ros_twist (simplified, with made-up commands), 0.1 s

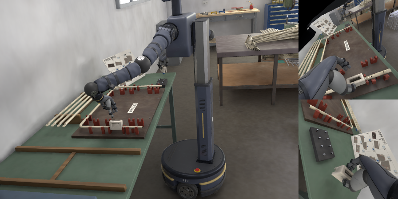R 320 -378 911, 18 -18 -97, 72 69 0, 26, tips 15 27 124, 24 68 126, 6 68 125, -9 40 58, -21 40 53. L 279 653 945, -24 -5 -97, -27 96 1, 50, tips 15 -14 125, 24 -79 126, 7 -79 126, -10 -40 66, -21 -39 59. Base. Camera -475 1844 1562, 37 -85 -37, -93 -36 -11

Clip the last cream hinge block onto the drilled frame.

right_twist: {linear: {x: 0.122, y: 0.234, z: 0.054}, angular: {x: 0.00, y: 0.07, z: 0.62}}
right_gripper: {position: 0.011}
right_thumb: {thumb_x: 0.000, thumb_y: 0.000, thumb_z: 0.000}
right_index: {index_x: 0.000, index_y: 0.000, index_z: 0.000}
right_middle: {middle_x: 0.000, middle_y: 0.000, middle_z: 0.000}
right_ring: {ring_x: -0.004, ring_y: 0.008, ring_z: -0.010}
right_little: {little_x: -0.002, little_y: 0.009, little_z: -0.010}
left_twist: {linear: {x: 0.000, y: 0.000, z: 0.000}, angular: {x: 0.00, y: 0.00, z: 0.00}}
left_gripper: {position: 0.050}
left_thumb: {thumb_x: 0.000, thumb_y: 0.000, thumb_z: 0.000}
left_index: {index_x: 0.000, index_y: 0.000, index_z: 0.000}
left_middle: {middle_x: 0.000, middle_y: 0.000, middle_z: 0.000}
left_ring: {ring_x: 0.000, ring_y: 0.000, ring_z: 0.000}
left_little: {little_x: 0.000, little_y: 0.000, little_z: 0.000}
cmd_vel: {linear: {x: 0.000, y: 0.000}, angular: {z: 0.00}}
